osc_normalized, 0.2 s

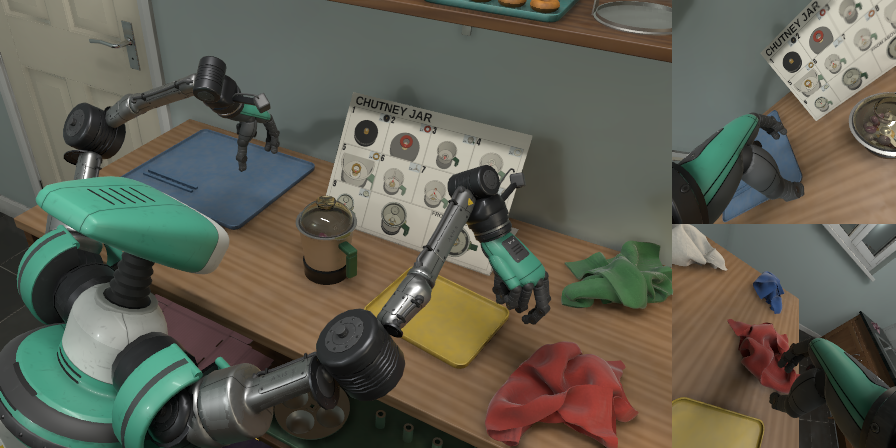R 642 -429 150, 0 0 -100, 4 -100 0, 39, tips 15 20 124, 24 74 125, 7 74 126, -10 40 66, -22 39 59. L 534 148 227, -4 1 -100, -95 -30 3, 79, tips 15 0 124, 24 -94 125, 6 -94 125, -10 -40 66, -22 -39 60. Base. Camera -91 -828 878, 53 62 -58, 76 -65 0

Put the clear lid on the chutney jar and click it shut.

done
